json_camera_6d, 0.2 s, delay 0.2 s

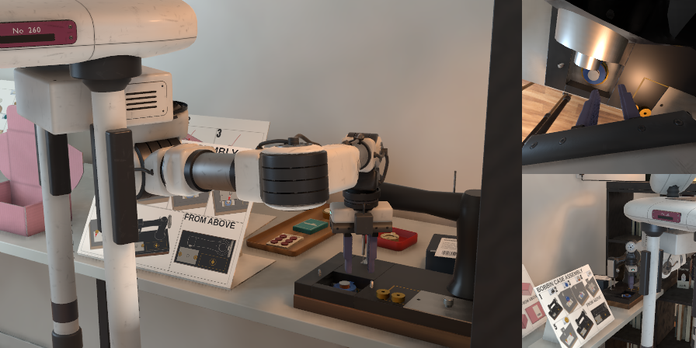R 187 174 1519, 1 97 26, 100 -2 3, 31. Base. Camera 1505, 0 -97 -26
{"arm": {"position": [0.187, 0.174, 1.519], "rotation": [-0.034, -0.257, 0.966, 0.999, -0.017, 0.031], "gripper": 0.031}, "base": [0.000, 0.000, 0.000]}

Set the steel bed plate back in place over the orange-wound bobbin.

{"arm": {"position": [0.269, 0.187, 1.466], "rotation": [-0.034, -0.256, 0.966, 0.999, -0.015, 0.032], "gripper": 0.031}, "base": [0.000, 0.000, 0.000]}
